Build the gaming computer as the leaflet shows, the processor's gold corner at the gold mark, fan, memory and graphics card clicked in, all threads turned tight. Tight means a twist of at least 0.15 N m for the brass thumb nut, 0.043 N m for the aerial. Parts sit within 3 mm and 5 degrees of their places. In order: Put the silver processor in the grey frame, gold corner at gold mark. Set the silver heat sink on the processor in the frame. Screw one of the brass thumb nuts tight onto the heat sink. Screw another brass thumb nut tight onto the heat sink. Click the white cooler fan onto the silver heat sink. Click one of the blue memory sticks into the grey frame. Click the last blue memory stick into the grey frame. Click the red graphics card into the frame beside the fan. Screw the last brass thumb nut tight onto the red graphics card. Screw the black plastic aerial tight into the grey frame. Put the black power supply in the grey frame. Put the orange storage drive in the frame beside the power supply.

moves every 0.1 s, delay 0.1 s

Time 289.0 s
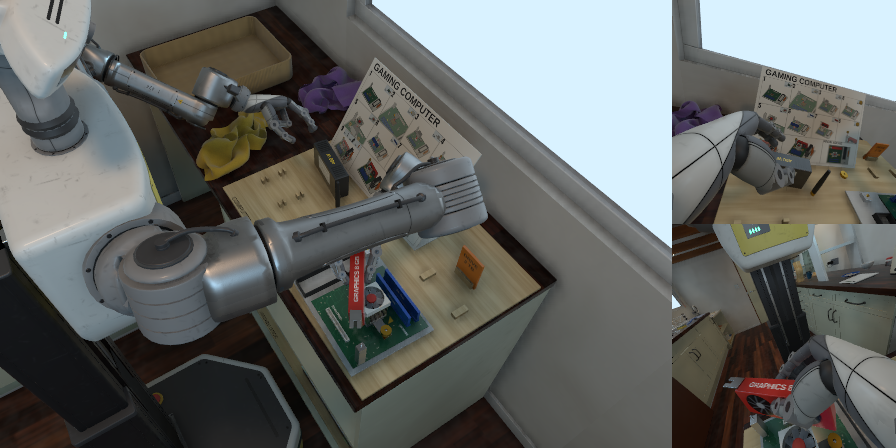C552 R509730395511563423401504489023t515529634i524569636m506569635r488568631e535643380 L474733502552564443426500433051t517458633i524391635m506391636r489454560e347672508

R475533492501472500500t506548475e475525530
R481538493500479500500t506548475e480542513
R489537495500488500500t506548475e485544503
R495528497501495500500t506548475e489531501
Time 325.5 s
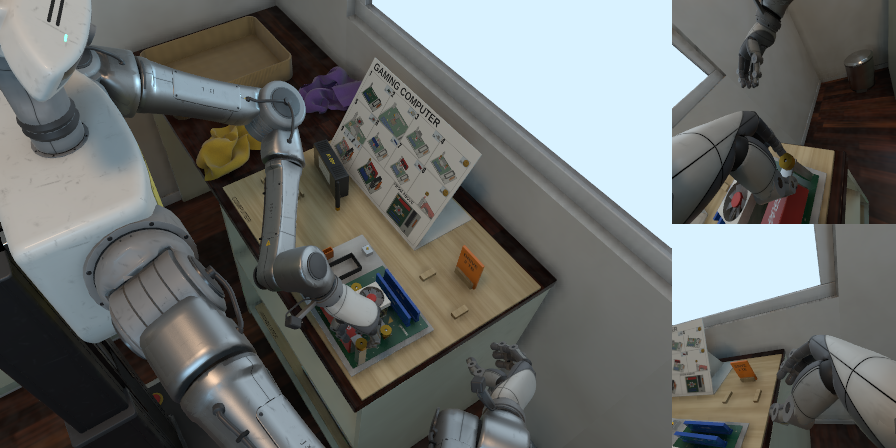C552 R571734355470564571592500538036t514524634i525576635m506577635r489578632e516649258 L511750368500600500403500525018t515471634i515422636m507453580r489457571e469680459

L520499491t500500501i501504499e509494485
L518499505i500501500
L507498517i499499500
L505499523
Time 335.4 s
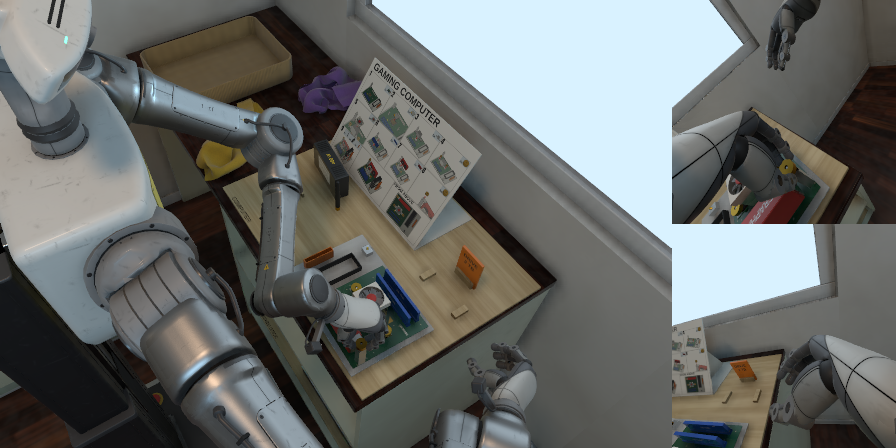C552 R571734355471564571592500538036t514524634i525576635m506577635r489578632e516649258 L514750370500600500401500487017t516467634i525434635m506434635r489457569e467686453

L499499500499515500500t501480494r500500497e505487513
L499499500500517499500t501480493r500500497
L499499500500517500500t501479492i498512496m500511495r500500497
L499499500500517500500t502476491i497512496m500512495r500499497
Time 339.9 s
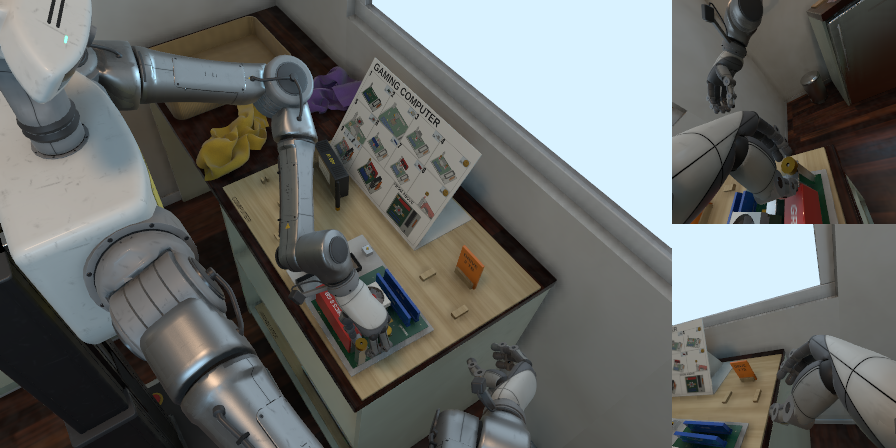C552 R571734355471564571592500538036t514524634i525576635m506577635r489578632e516649258 L514750371500600500422500562033t515474635i526425635m507425635r489456571e473666467

L496498492500489500500
L496498493500484500500
L498499497500482500500
L499499500500481500500e497515490
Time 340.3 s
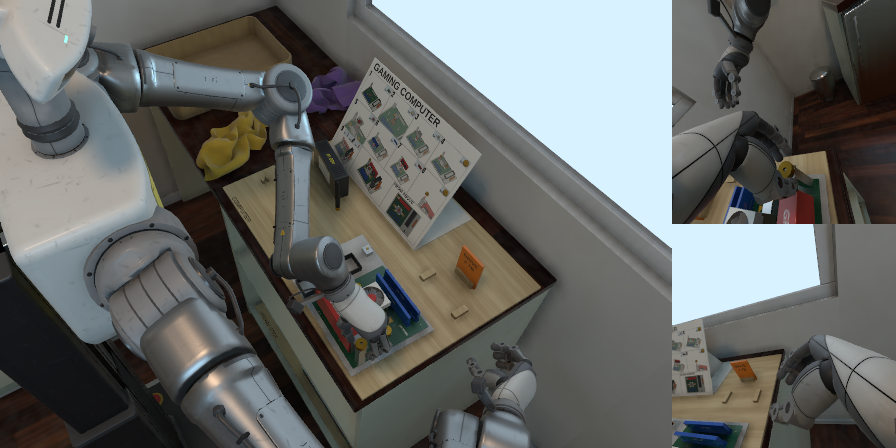C552 R571734355471564571592500538036t514524634i525576635m506577635r489578632e516649258 L514749368500600500412500548033t515474635i526425635m507425635r489456571e471673463

L498500501500481500500
L498499500500481499500
L499499500501481499500
L498500500501481500500e498512484
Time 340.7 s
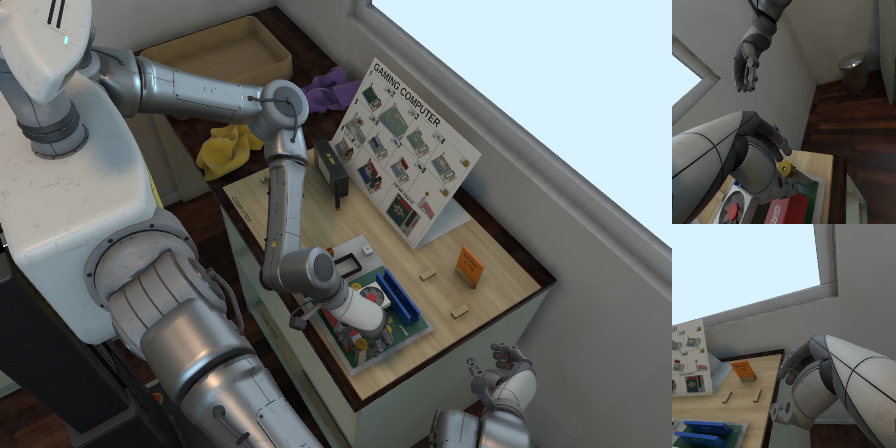C552 R571733355471564571592500538036t514524634i525576635m506577635r489578632e516649258 L514749369500600499402500521033t515474635i526425635m507425635r489456571e469679459

L498499500501481500500
L499499500501482500500
L499500500500484500500
L498500501500487500500
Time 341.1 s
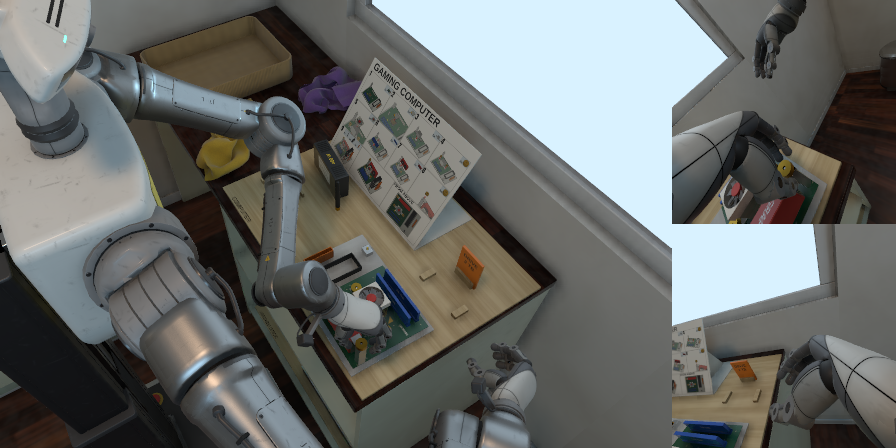C552 R571734355471564571592500538036t514524634i525576635m506577635r489578632e516649258 L514749369499600500400499495033t515474635i526425635m507425635r489456571e468685453

L498499501501491499500
hold
hold
L500500501500500500500t500497500i500502500m500502500
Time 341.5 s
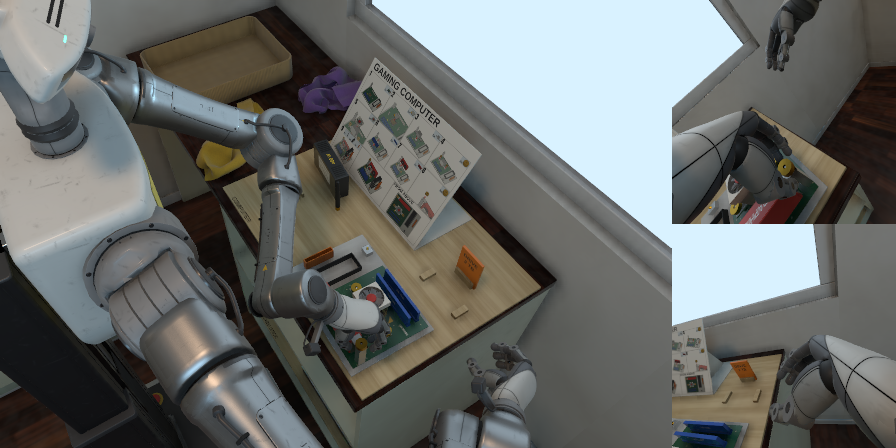C552 R571733355471564571592500538036t514524634i525576635m506577635r489578632e516649258 L514750369500600500401500484033t515474635i526425635m507425635r489456571e467687451

L501500503t501494500i500505500m500505500
Lt501494500i500505500m500505500
Lt501495500i500505500m500505500
Lt500498500i500505500m500505500
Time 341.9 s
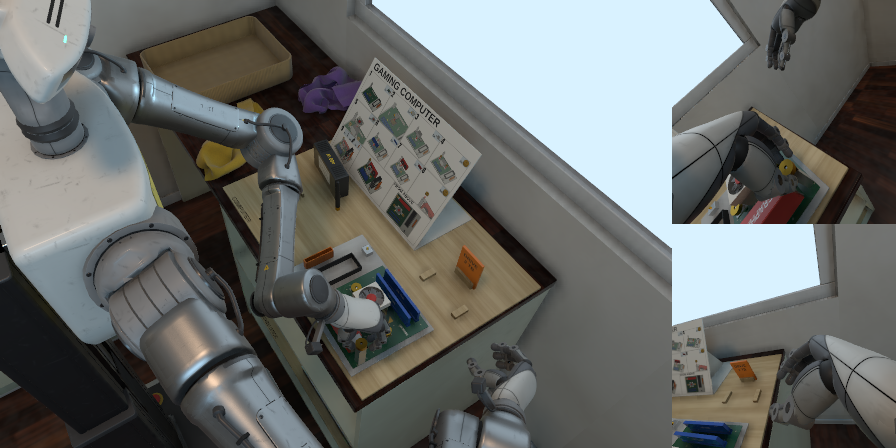C552 R571734355471564571592500538036t514524634i525576635m506577635r489578632e516649258 L514750370500600500401500484023t515469635i526430636m507430635r489456571e467687451

Lt500500499i500505500m500505500
Li500506500m500501500
Li500506500
Lt500495499i499503499m500503499
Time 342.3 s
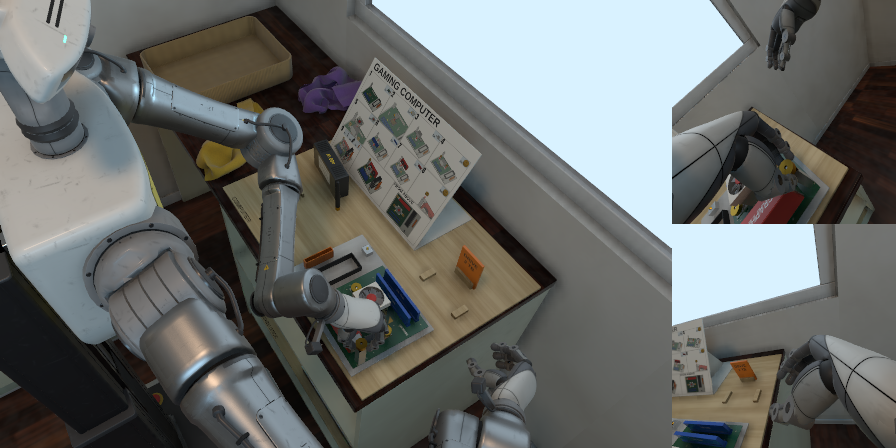C552 R571734355471564571592500538036t514524634i525576635m506577635r489578632e516649258 L514750370500600500401500484019t515469634i526435636m507432636r489456571e467686451

Lt502483496i498507497m500509497r500500498
L498499501500504500500t502477493i498510496m499512495r500500497
L498499501500508500500t502478493i498510496r500500497e505491506
L499499501500512500500t502479493i498511496m499512495r500500497
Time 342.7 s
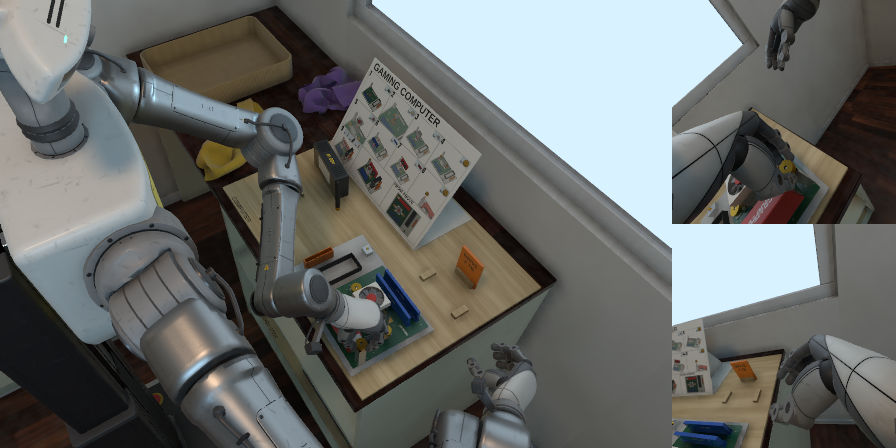C552 R571733355471564571592500538036t514524634i525576635m506577635r489578632e516649258 L514750370500600500401500488015t516466634i526436636m507434635r489456569e468685453

L499499501500515500500t502476492i497513495m500513494r500500497
L499499501500516500500t502473490i497514495m500514494r500500497
L499499501500517500500t503470488i497516494m500515493r500499497
L499499502500517500500t503470488r500499497e505485512
